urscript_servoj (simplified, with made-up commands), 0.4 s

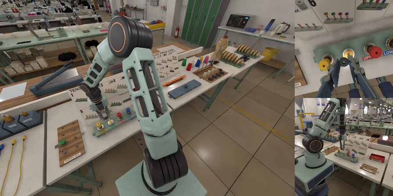R joints 15 36 35 109 -29 43 36, 488 98 123, 1 1 -100, 0 -100 -1, 24. Torso joints 387. Base. Camera -13 89 725, 58 -39 -71, -56 -83 0
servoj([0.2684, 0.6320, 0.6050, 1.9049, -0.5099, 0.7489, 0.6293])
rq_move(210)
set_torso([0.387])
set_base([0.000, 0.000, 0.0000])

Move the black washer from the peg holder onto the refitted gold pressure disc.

servoj([0.2906, 0.6445, 0.5920, 1.9252, -0.5314, 0.7224, 0.6193])
rq_move(214)
